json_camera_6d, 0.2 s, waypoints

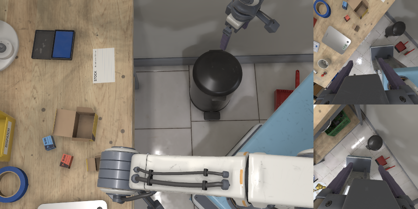R 221 -198 1006, 4 25 97, 70 -70 15, 80. L -45 164 773, 4 25 97, 70 -70 15, 80. Camera 1292, -4 -25 -97
{"right": {"position": [0.221, -0.198, 1.006], "rotation": [-0.716, -0.668, 0.204, 0.697, -0.700, 0.154], "gripper": 0.080}, "left": {"position": [-0.045, 0.164, 0.773], "rotation": [-0.715, -0.668, 0.205, 0.698, -0.700, 0.154], "gripper": 0.080}}

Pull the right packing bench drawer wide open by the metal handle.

{"right": {"position": [0.221, -0.198, 1.006], "rotation": [-0.716, -0.668, 0.204, 0.697, -0.700, 0.154], "gripper": 0.059}, "left": {"position": [-0.045, 0.164, 0.773], "rotation": [-0.715, -0.668, 0.205, 0.698, -0.700, 0.154], "gripper": 0.080}}
